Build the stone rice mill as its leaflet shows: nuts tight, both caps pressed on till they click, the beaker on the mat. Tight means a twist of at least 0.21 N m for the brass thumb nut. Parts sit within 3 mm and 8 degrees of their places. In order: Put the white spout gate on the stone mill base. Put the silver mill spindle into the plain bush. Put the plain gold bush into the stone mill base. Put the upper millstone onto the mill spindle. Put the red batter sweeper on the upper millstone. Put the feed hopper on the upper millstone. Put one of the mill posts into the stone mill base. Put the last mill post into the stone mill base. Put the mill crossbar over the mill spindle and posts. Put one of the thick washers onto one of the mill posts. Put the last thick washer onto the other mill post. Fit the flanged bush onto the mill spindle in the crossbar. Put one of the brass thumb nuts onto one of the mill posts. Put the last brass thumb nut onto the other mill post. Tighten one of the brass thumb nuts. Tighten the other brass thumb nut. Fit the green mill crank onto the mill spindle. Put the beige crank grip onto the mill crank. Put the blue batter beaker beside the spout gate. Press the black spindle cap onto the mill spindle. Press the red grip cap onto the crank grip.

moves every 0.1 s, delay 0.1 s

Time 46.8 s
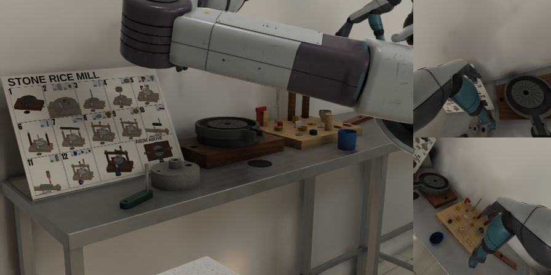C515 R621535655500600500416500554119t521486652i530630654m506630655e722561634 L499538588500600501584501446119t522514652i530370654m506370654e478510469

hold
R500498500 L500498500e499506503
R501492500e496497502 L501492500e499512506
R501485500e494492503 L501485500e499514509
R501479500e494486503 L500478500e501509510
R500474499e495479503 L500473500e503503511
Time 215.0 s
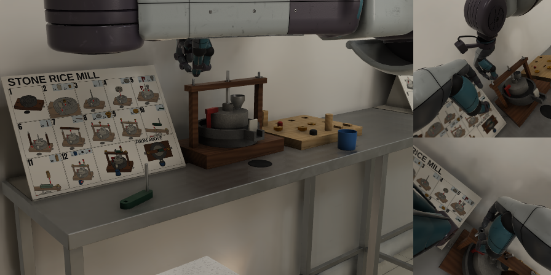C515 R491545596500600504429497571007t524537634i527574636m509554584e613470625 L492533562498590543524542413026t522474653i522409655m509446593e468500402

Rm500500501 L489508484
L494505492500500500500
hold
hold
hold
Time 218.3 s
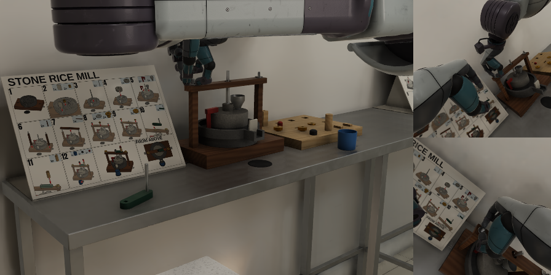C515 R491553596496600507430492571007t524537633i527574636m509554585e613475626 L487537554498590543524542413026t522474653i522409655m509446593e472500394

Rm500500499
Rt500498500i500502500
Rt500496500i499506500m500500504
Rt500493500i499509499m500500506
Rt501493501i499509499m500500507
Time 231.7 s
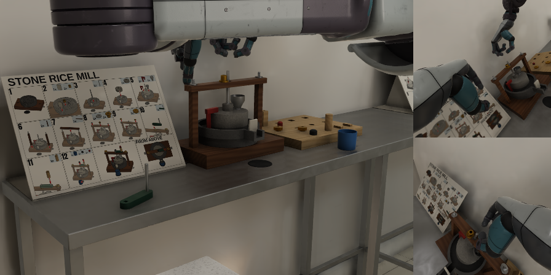C515 R517536617488597480411498545008t524538633i526579635m509554593e661470635 L488537556494588548515548413021t522471653i523414655m509446593e472501394

R516485508510515494500i499507500e501472492 L508502513508513514500t500497500
R516486507509515494500t500496499 L508502514508513514500t500501500i500501500
R514486507509513495500t500499499 L508503514508513514500t500494499i501507499m500500498
R512489506507511495500 L508503514508512514500t500499500i500501500m499500500
R509491505506509496500 L508503514508513513500t500498500i500503500
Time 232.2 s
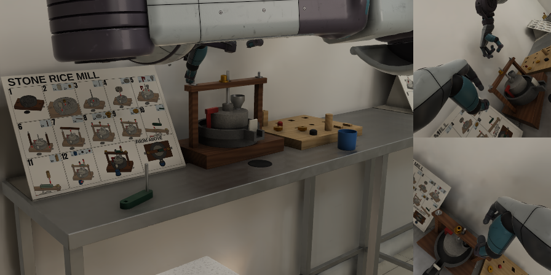C515 R525529621493600497423496564021t524529634i525587635m509554593e663459631 L492538563486578561483558421014t522467653i523420654m509446592e470503398

R507494503505507497500 L508502514508513513500i499497501m500500501
R505496503504505498500 L507502514508513513500
R503498502 L508503514508513514500i500498500
R501499501 L508503514508513514500
R500500500500500499500 L508503514508513514500
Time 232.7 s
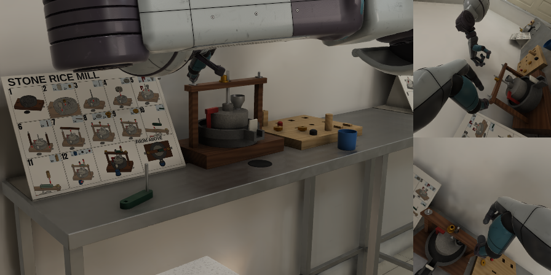C515 R528527623496600504429495571021t524529634i525587635m509554593e662455630 L496538571483565574453561436014t522467653i523418655m509446593e468506403

R500500500 L507502514508513513500
L506502514508512513500
L507503515508513513500
L508503515508513514500e494506520
L507502515508513514500e494506520
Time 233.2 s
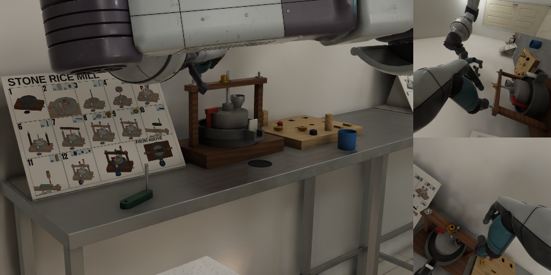C515 R528527623497600504429495571021t524529634i525587635m509554593e661454630 L500539578488550586427554458014t522467653i523418655m509446593e465507411

L507504514508512513500e494504520
L506503514508513513500e493500520
L506502515508513514500e494502523
L507502515507513514500
L507502515507512514500
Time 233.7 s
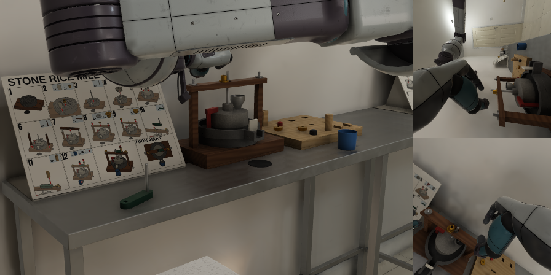C515 R528527623497600504429495571021t524529634i525587635m509554593e661455630 L503539586497535594409538483014t522467653i523418655m509446593e461509421

L506503515507512514500
L506502516508513514500
L506501516508513513500
L506502516507512513500
L507503516506510512500
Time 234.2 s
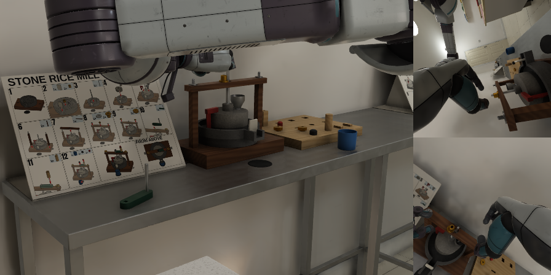C515 R528527623497600504429495571021t524529634i525587635m509554593e661454630 L507540594511523597402516507014t522467653i523418655m509446593e459510433

L506504516505509510500
L505506515504507508500
L503508513503505506500
L502510512
L501508509
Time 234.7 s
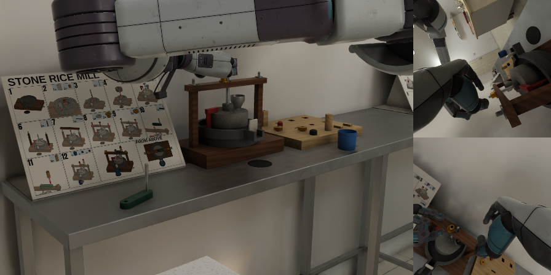C515 R528527623497600504429495571021t524529634i525587635m509554593e661454630 L510543601521518596402500521014t522467653i523418655m509446593e458511445

L501505506
L501502503
hold
hold
L500501501
L501503503
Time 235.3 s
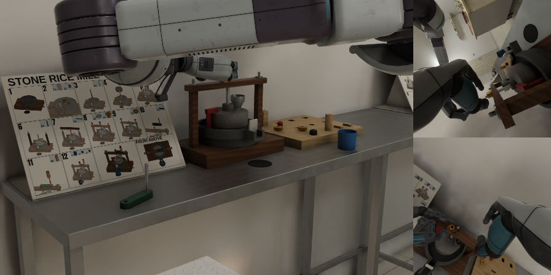C515 R528527623497600504429495571021t524529634i525587635m509554593e661454630 L510545603520518596402500521014t522467653i523418655m509446593e458513448

L501505505500501500500
L502506507
L502506509
L503505510
L502503509
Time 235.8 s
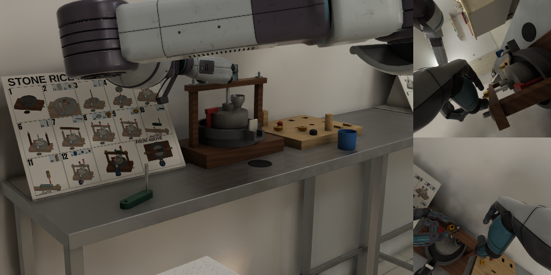C515 R528527623497600504429495571021t524529634i525587635m509554593e661454630 L511547606521518596402500522014t522467653i523418655m509446593e458514451

L501502507
L501502505
L501501504
L501501503
Le499495501
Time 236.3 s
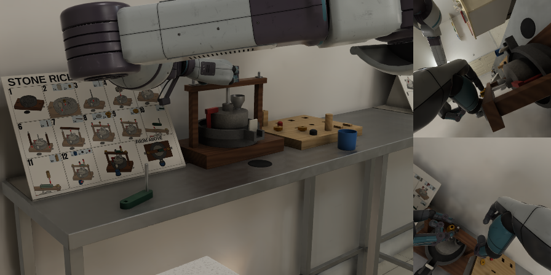C515 R528527623497600504429495571021t524529634i525587635m509554593e661454630 L512548609521518596402500522014t522467653i523418655m509446593e458515455

hold
L500499500
hold
hold
L499500500t499497500i500503500
Lt499496500i500505500
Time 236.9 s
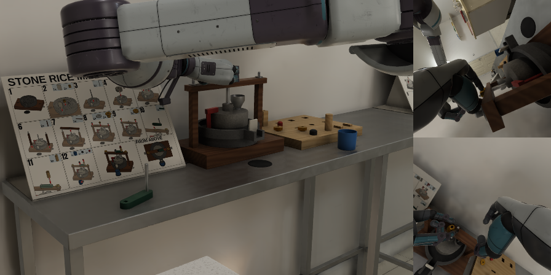C515 R528527623497600504429495571021t524529634i525587635m509554593e661455630 L512548610521518596402500522014t522467653i523418655m509446593e458514455

Lt500496500
Lt500496500i500505500
Lt500497500i500505500
Lt500497500i501505500
Lt500497500
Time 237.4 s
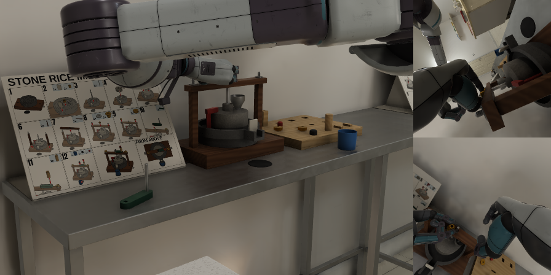C515 R528527623497600504429495571021t524529634i525587635m509554593e661455630 L512548610521518596402500522006t521461653i524424655m509446593e458514455

Li501504499
L499500500t501491498i502510497m500500497
Lt501486495i502516494m500501496
Lt501485495i502516494
Lt502484495i503517494m500500496
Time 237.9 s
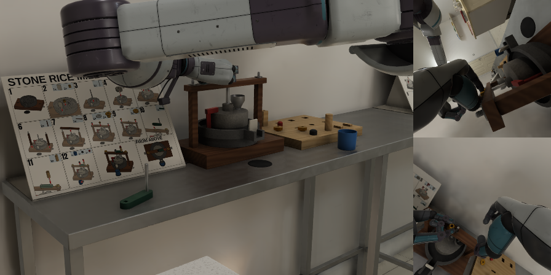C515 R528527623497600504429495571021t524529634i525587635m509554593e661455630 L512548610521518596402500522003t521460653i524427655m509446590e458514455

Lm500500496
Li503515495m500500496
Li502515495m500500496
L500498499
L500493497m500500496
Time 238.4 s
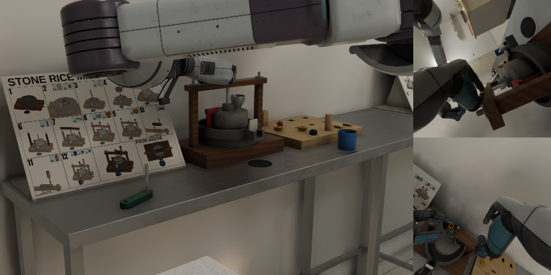C515 R528527623497600504429495571021t524529634i525587635m509554593e661455630 L512548610521518596402500522002t521459653i525428655m509446585e458514455

L500487495
L501483493t503484495m500499497
L501484492
L501487492
L501492495m500499499
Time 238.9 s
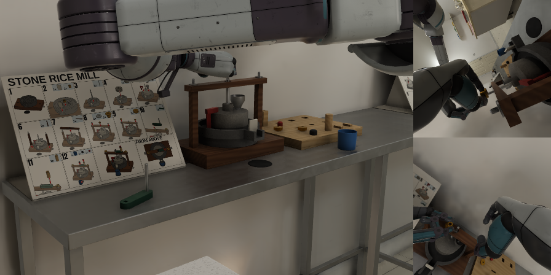C515 R528527623497600504429495571021t524529634i525587635m509554593e661455630 L512542607521518596402500521002t521459653i524428655m509445580e457511452

hold
hold
L500500500
hold
L500500499500500499500
L501500499500498495500
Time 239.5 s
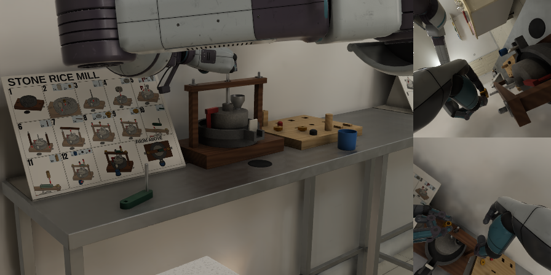C515 R528527623497600504429495571021t524529634i525587635m509554593e661455630 L512540606521518596402500522003t521459652i524428655m509444579e457510451

L501500499500496491500
L502499498499495486500
L502498497500494482500t504484496
L503499497500493480500
L503500497501493479500
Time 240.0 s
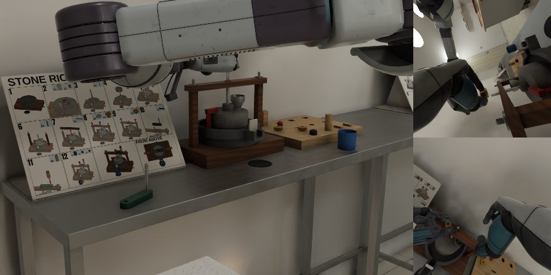C515 R528527623497600504429495571021t524529634i525587635m509554593e661455630 L513539605518516597403518515003t521459653i524428655m509444579e458517448

L503498498501493479500
L504499497501493479500
L504499498501492479500
L504499498502493479500
L504499498502493479500
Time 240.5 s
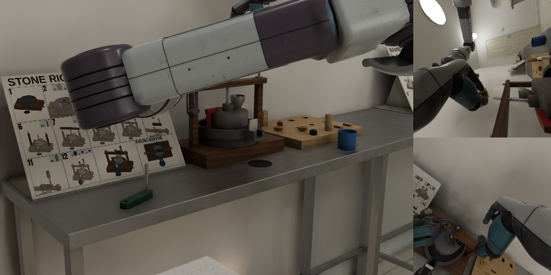C515 R528527623497600504429495571021t524529634i525587635m509554593e661455630 L514538604511511599414551504003t522459653i524428655m509444579e462533442

L504499498503493479500e519545492
L504499498503493478500e523549493
L504499499503493479500
L504499499503494479500
L504499500504494479500
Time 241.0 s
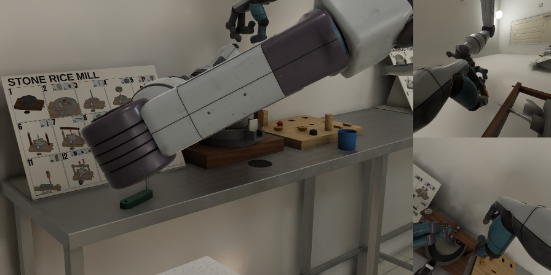C515 R528527623497600504429495571021t524529634i525587635m509554593e661455630 L515537603503506600438578497003t522459653i524428655m509444579e472555438

L504499500505494478500
L504499500505493479500
L503500500504494479500
L503499501505494479500
L504499501505494478500
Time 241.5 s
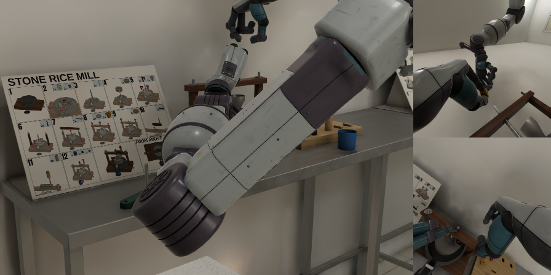C515 R528527623497600504429495571021t524529634i525587635m509554593e661455630 L516537603495501600470595497003t522459653i524428655m509444579e492582439

L504500502506494478500e569553515
L503500502506494479500
L502500503506495479500
L502501503506495479500
L502500503507495479500
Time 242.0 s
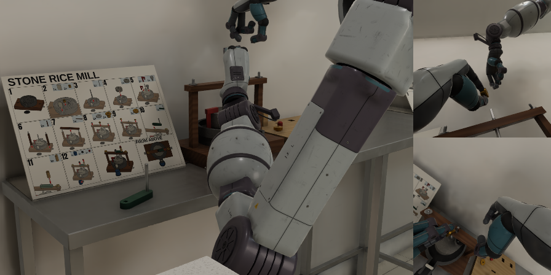C515 R528527623497600504429495571021t524529634i525587635m509554593e661455630 L517536604487496599506600505003t522459653i524428655m509444579e523606446

L502500503507495479500
L502500503507495479500e573519526
L502500503507495479500e559512524
L501499503508496479500e540506520
L500499504508496480500e523502518
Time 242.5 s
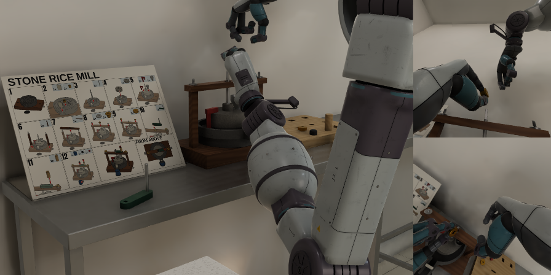C515 R528527623497600504429495571021t524529634i525587635m509554593e661455630 L517537605478492597541590517003t522459653i524428655m509444579e557617457

L500500505508497480500e511500516
L500500505508497480500e503499516
L500500505509497480500e497498516
L500501505509497480500e494497517
L500502506509497480500e491496518
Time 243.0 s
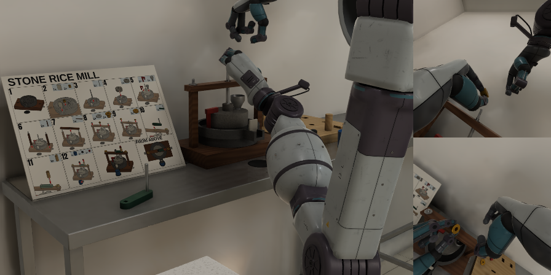C515 R528527623497600504429495571021t524529634i525587635m509554593e661454630 L516536607469487594567567531003t522459653i524428655m509444579e562617465

L500502506509498480500e489496520
L500502506509498481500e488495521
L499502507510498481500e488494522
L499501507510498481500e487493523
L500502507510499481500e491493522
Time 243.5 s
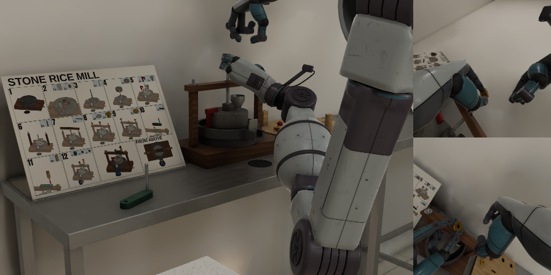C515 R528527623497600504429495571021t524529634i525587635m509554593e661454630 L516537610461482590584535543003t522459653i524428655m509444579e556615474

L500502506509499482500e494494521
L499502506508499485500e494494519
L499504506507499487500e492494516
L499504504506499490500e492495513
L500504502504499492500e494496509
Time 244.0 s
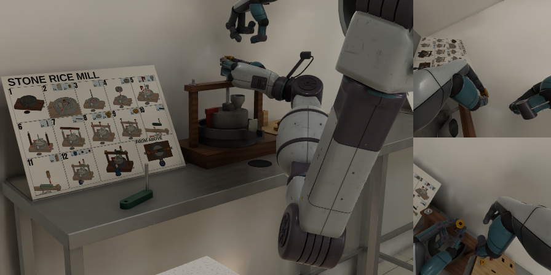C515 R528527623497600504429495571021t524529634i525587635m509554593e661454630 L515539613455479587588503547003t522459653i524428655m509444579e551611484

L500505501502500495500e492497504
L500505501501500497500e490497501
Le492498499
L500502500
L500500500
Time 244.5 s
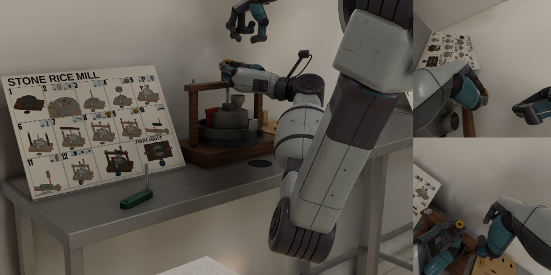C515 R528527623497600504429495571021t524529634i525587635m509554593e661454630 L515541613452479585588493547003t522459653i524428655m509444579e547610486

hold
hold
L500500500499498500500e497498504
L501501501499495500500e494496508
L501501502499494501500e493495511
L500502502499493501500e494495511
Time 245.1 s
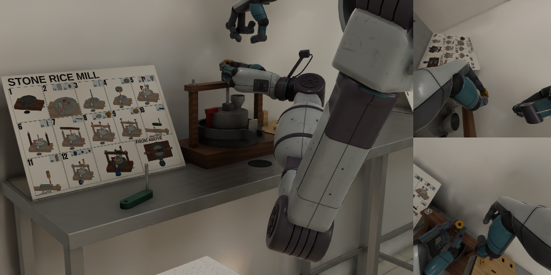C515 R528527623497600504429495571021t524529634i525587635m509554593e661454630 L515541613450480584587494550003t522459653i524428655m509444579e546609487

L500502501499493501500
L500501501500493500500
L501502502500494500500
L501502502499494500500
L500502501499494501500
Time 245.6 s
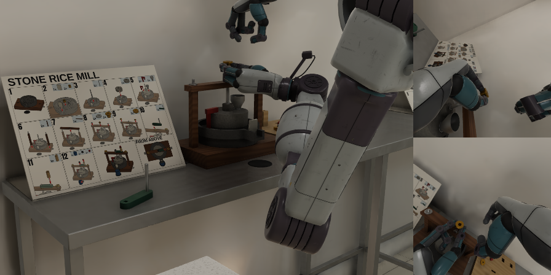C515 R528527623497600504429495571021t524529634i525587635m509554593e661454630 L515542614441480578580495559003t522459653i524428655m509444579e547607492

L500501501499495501500
L500501501500497500500t503483495i502514496
L500500500
hold
Lt502485495i502516495
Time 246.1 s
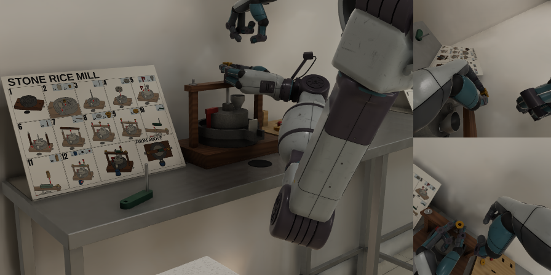C515 R528527623497600504429495571021t524529634i525587635m509554593e661454630 L515543614436481574576496565002t522458653i524427655m509444579e549607495

hold
L500501501500500501500
L500502502
L500503502499499501500
hold
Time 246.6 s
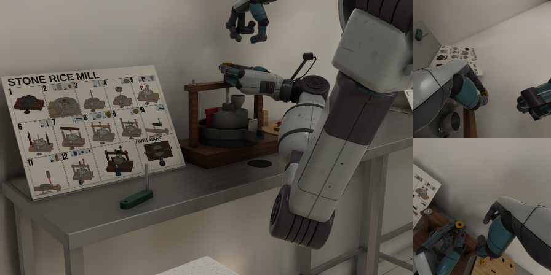C515 R528527623497600504429495571021t524529634i525587635m509554593e661454630 L515543614436480574576497565002t522458653i524427655m509444579e549607495

L500502500
L500502500
L500503500e496500499
L500503500
L500504500
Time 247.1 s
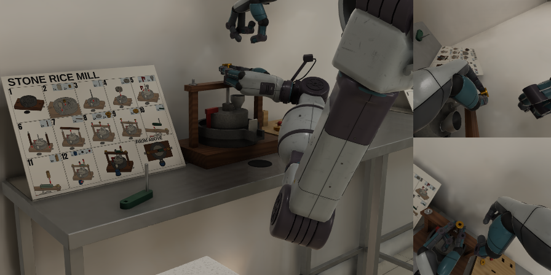C515 R528527623497600504429495571021t524529634i525587635m509554593e661454630 L515544614435480574576497565002t523458653i524427655m509444579e549607495

L500500500
hold
hold
L500500500
hold
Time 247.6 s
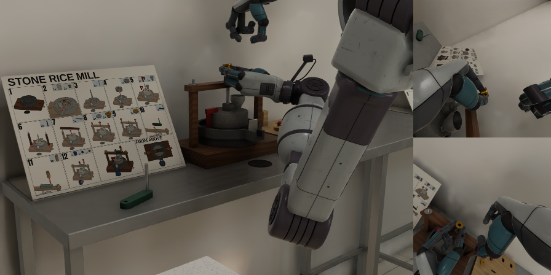C515 R528527623497600504429495571021t524529634i525587635m509554593e661455630 L515545614435481574576497565001t523457653i524427655m509444579e548607495

hold
Lt501487496i503514495
Lt500489496i502513495
L500499501t500490497i502512496
Lt501490497i501510496
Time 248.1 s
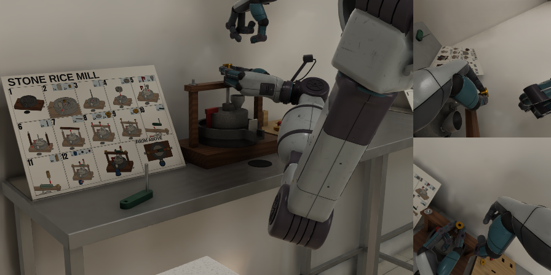C515 R528527623497600504429495571021t524529634i525587635m509554593e661455630 L515545614435481574576497565001t522458653i524428655m509444579e548607495

L500500501t502490497i502509497
L500502500t502491497
L500502500t501491498i501509498
L500502500t501492498
L500502500
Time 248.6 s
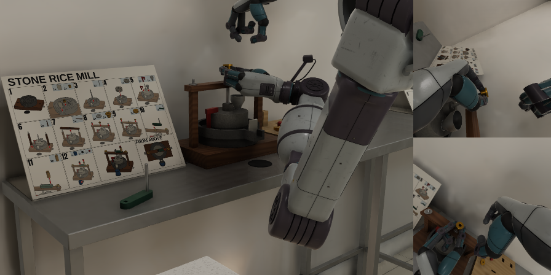C515 R528527623497600504429495571021t524529634i525587635m509554593e661455630 L515545615435481574576497565002t522458652i525427655m509444579e549607495

L500503500
L500503501
L500503501
L500503500
L500502500
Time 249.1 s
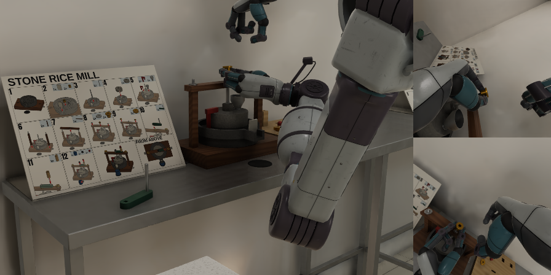C515 R528527623497600504429495571021t524529634i525587635m509554593e661455630 L515546615435480574576497565002t522458652i524427655m509444579e549607495

hold
hold
R493506496498500500500
R485513492497500499500
R475521487495500499500
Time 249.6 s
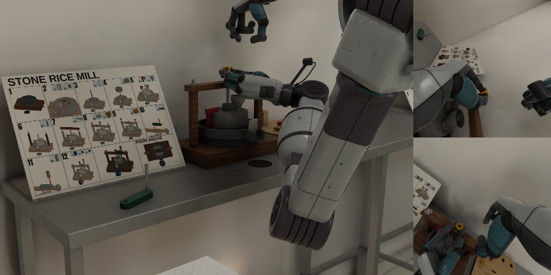C515 R528527623497600503429496571021t524529634i525587635m509554593e661455630 L515547615436480574576497565002t522458653i524427655m509444579e549607495

R471524485494500499500e468509502
R474525486494500499500e469509501 L499500500
R481523490495500500500e477509501
R490519495
R497515498
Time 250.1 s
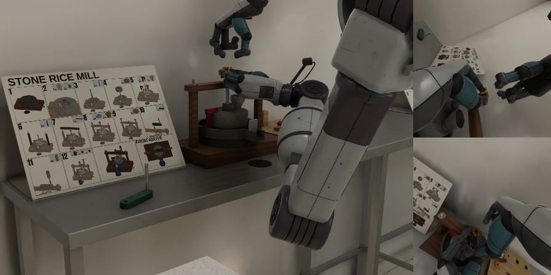C515 R516538616499600494430504571021t524529634i525587635m509554593e646459631 L515547615435481574576497565002t522458653i524427655m509444579e549607495

R500508500
hold
hold
hold
R501504501t500504500i501496500
